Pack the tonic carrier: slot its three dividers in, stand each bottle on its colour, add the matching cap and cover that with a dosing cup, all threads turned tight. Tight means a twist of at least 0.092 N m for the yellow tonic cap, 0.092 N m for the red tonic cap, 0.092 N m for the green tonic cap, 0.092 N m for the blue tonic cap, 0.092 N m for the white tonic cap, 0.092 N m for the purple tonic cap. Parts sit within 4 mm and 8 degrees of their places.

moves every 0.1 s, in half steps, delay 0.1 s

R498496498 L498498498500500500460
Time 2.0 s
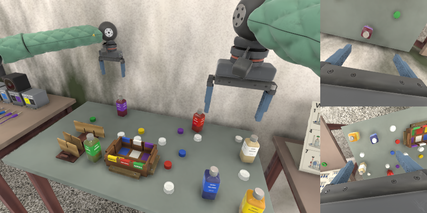C530 R548555335500600500404500529110e560519211 L440577465500600500404500529110e326540411

L492500487500494500460
L484506470500484500460
L473516447500472498460
L463526426500462498462
L457530415500456500500e445502495
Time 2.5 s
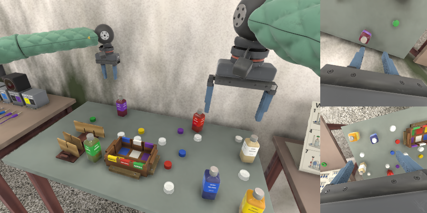C530 R548555336500600500404500529110e560519211 L436580457500600500401500514035e320540410

L457534409500454500500e447498492
L457534409498452500500e449500492
R498498498 L457536409498452500500e449506492
L457536411498452500500e452502490
L457536409498452500500
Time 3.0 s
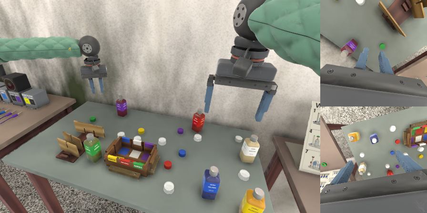C530 R548555335500600500404500529110e560519211 L425590433500600500404500471028e303539407

L456534407500452500500
L457534409500452500500
L457534411498452500500e462500488
L457536411498452500500e466494486
L457534413498454500500e468492486
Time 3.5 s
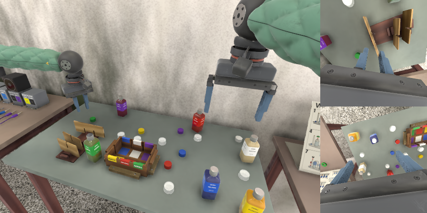C530 R548555335500600500404500529110e560519211 L414600408500600500426500432028e289539403

L459532414498456500500
L465526428500462500500
L476520449500472500500
L484510470498484500500
hold
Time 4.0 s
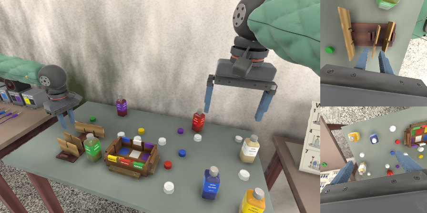C530 R548555335500600500404500529110e560519211 L406607390500600500453500412028e282537399

hold
hold
hold
hold
L496496497
hold
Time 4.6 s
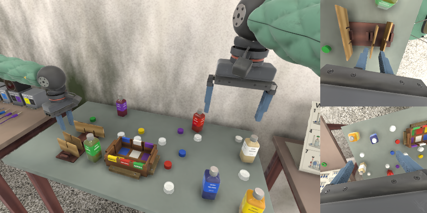C530 R548555335500600500404500529110e560519211 L406608389500600499454499411028e281537399

L498496498
hold
hold
L500526500502500498500
L500554500e512524515
L500564500e516526516
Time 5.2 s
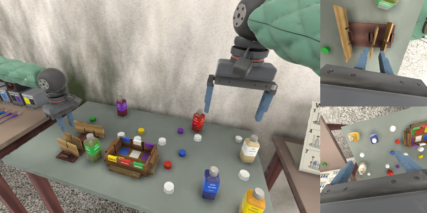C530 R548555335500600500404500529110e560519211 L406611389500600500454500411028e281538400

L500560498
L500546498
L498530498500500500472
L498514498
hold
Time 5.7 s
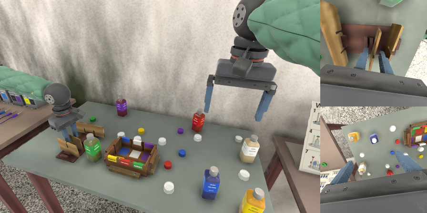C530 R548555335500600500404500529110e560519211 L406624389500600500454500411028e283544403

hold
hold
hold
L498494500
L498474498
L500450498
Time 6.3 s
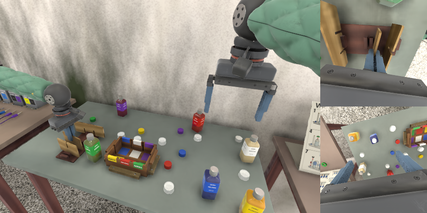C530 R548555335500600500404500529110e560519211 L406624389500600500454500411004e283545403

L508422497502504500500e507466491
L515402494500510500500e517454488
L527392491500516500500e527450491
L537400487500522500500e540458497
L552424484500530500500e559468507
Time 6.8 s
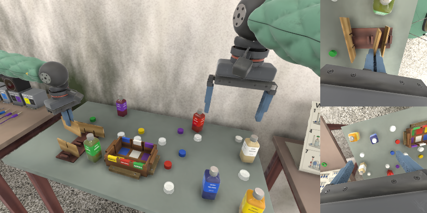C530 R548555335500600500404500529110e560519211 L411601388500600500446500416004e285534400

L568446482500536500500
L586472475500546500500
L601490472500554500500e617504530
L603504471500556500500e618510528
L601510472500556498500e616516524
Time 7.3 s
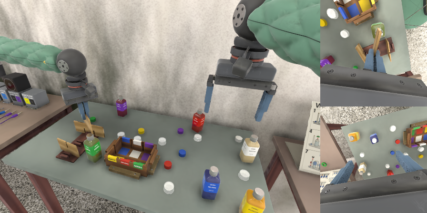C530 R548555336500600500404500529110e560519211 L434592382499600500417500444004e307529404

L599522472500554498500e616526522
L599530472502554498500e617532518
L601536470502556498500e621542515
L599536472500554498500e616544510
L598536474500552500500e613542504
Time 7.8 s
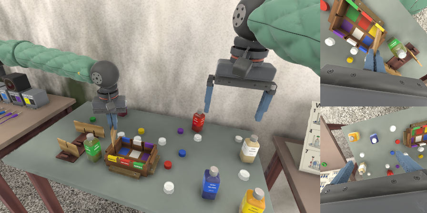C530 R548555335500600500404500529110e560519211 L462599375500600500400500493004e337535409

L590534475500550500500e607542499
L570526477502540498500e584534496
L548516484502528498500
L521504493500514498500
L504500498
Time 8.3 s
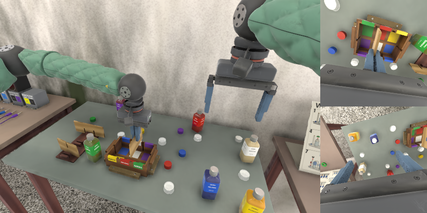C530 R548555335500600500404500529110e560519211 L482607370500600500404500529004e360543408

hold
hold
L498512498
L498530498
L498538498
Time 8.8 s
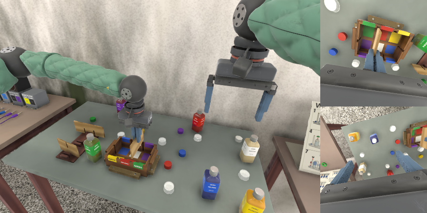C530 R548555335500600500404500529110e560519211 L482609370500600500405500530004e361544408

L498536498
L498542498
L498546498
L498538498
L498528498e512514501
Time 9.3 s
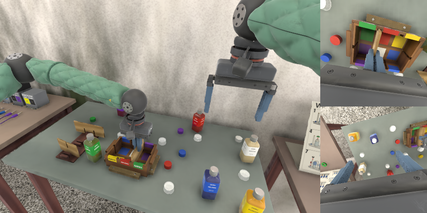C530 R548555335500600500404500529110e560519211 L482621370500600500405500530004e363550410

L498516498e512506499
L498504498502500500516e508510501
Le508512501
L498498500500500500500
hold
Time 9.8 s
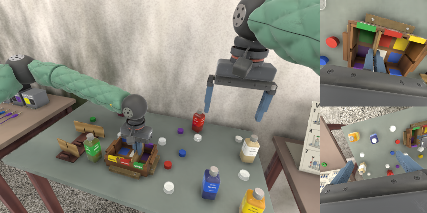C530 R548555335500600500404500529110e560519211 L482625370500600501405500530016e363552410

L498492500
L496472498
L494452499500498500508
L484434500500492500500
L468426502500484500500e473462495
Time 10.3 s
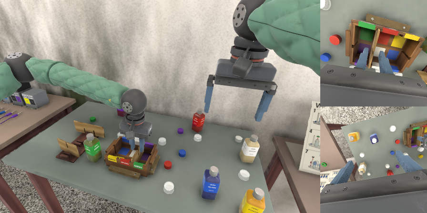C530 R548555335500600500404500529110e560519211 L481618370500600500404500529028e362550410

L438438506500468500500e445458499
L408458509500452500500
L393468511500444500500
L391468513500442500500
L393472511500442500500e399474496
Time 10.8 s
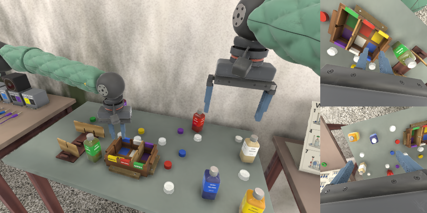C530 R548555335500600500404500529110e560519211 L461605372500600501400500491028e343539410

L397478511500444500500e400478492
L395488511498442500500e398482488
L391496511498440500500e393488485
L391500511500442500500e395494483
L391506513500444500500e397500478
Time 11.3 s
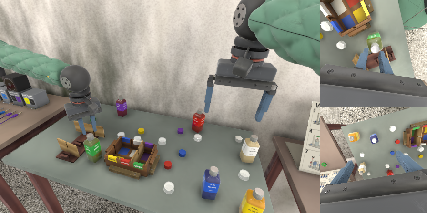C530 R548555335500600500404500529110e560519211 L432602376501600500420501440028e313532406

L397514513500444502500
L402522510500446502500
L424520507500458500500
L446514505500472500500
L472504501500486500500
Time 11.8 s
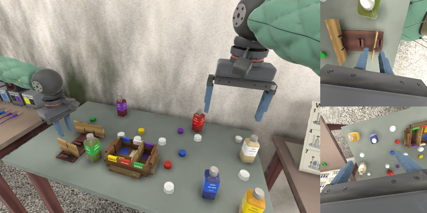C530 R548555335500600500404500529110e560519211 L408607378501600501454501411028e286534400

hold
L498498498
hold
hold
hold
